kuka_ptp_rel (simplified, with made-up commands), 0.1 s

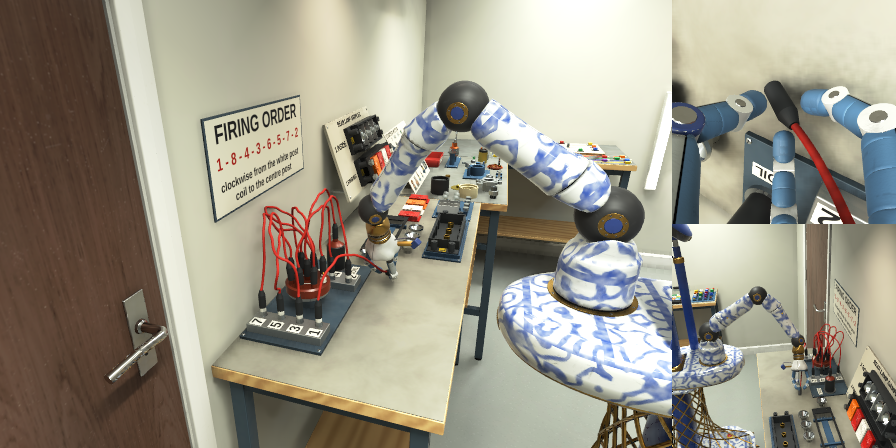R joints 1 49 -11 99 -36 36 -46, 522 -194 38, -5 -47 -88, 37 81 -45, 30, tips 0 -23 146, 20 11 147, -20 11 146. Torso joints 579. Base. Camera 271 894 623, 32 -87 -37, -94 -34 -3

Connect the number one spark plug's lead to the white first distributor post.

PTP_REL {A1 0.10, A2 0.32, A3 -0.11, A4 0.00, A5 -0.12, A6 -0.36, A7 0.09}
